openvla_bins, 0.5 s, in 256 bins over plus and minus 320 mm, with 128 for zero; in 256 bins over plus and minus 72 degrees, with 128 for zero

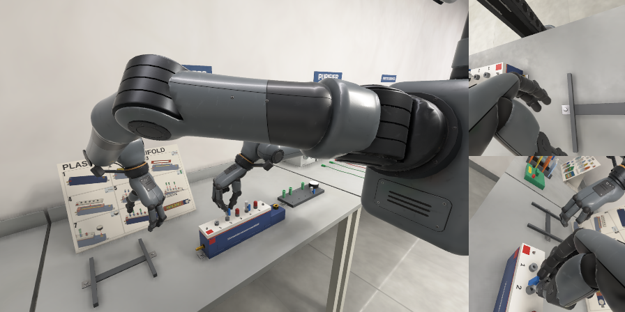R -22 159 668, 0 95 31, -96 9 -27, 1, tips 17 37 123, 24 55 124, 6 55 124, -14 43 56. L -276 183 629, -36 80 48, -85 -49 17, 72, tips 17 -2 124, 28 -91 125, 6 -91 125, -13 -41 67. Base. Camera 491, -2 -95 -30

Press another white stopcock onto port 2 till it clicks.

128 130 128 128 118 128 0 128 128 128 128 128 128 128 128 128 128 128 128 128 128 128 128 128 128 192 128 128 128 128 128 128 128 128 128 128 128 128 128 128 128
